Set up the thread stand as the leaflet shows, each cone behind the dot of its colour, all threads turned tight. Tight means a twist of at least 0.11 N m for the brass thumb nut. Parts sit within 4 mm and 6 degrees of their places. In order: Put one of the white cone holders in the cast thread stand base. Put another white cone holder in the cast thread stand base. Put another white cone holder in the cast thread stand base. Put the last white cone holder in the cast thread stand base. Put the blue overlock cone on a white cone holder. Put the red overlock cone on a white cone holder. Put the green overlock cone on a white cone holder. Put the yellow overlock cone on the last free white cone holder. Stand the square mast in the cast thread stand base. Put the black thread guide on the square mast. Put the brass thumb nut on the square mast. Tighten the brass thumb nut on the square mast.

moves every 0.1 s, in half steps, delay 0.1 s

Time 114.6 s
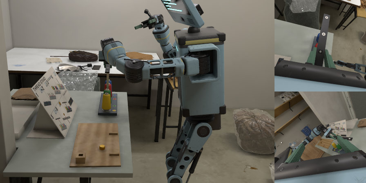C520 R511555744448513416426542553110e572616803 L459617691495577564600500507026e501594594

L500512500
L500508500
hold
hold
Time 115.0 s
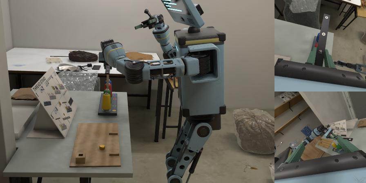C520 R511555744448513416426542553110e572616803 L459618691495577564600500507026e501595593

L498506499498500499523
hold
L500504500
hold
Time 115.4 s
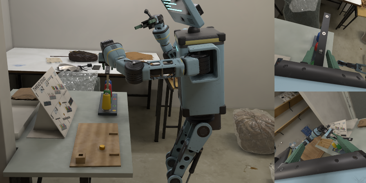C520 R511555744448513416426542553110e572616803 L459619691496577563600500507048e501596593

hold
hold
hold
L500480500
L500462500
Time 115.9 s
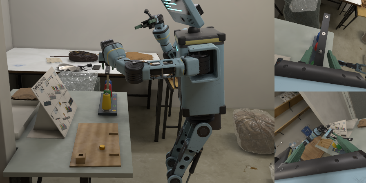C520 R511555744448513416426542553110e572616803 L459619691495577563600500507049e501595593

L501460496
L502474488
L500484462496500501500
L501488433490498499500
